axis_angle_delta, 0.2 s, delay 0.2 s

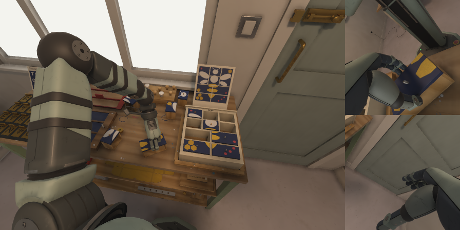R 430 -356 262, 0 0 -100, 100 0 0, 81, tips 13 -10 103, 18 89 104, 3 90 105, -11 90 102. L 385 258 71, -1 1 -100, 69 73 0, 55, tips 12 -5 104, 20 -73 106, 5 -73 105, -8 -34 55. Base. Head 26 49. Camera 125 35 629, 59 29 -75, 44 -90 0

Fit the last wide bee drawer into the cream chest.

right position: 0.0 0.0 0.0; rotation: 0.43 -0.90 -0.07 0.1
left position: 0.0 0.0 0.2; gripper: 3.3; thumb: 0.3 -3.8 -0.9; index: -0.1 1.9 -0.2; middle: 0.0 2.0 -0.5; ring: 0.0 0.0 -0.3
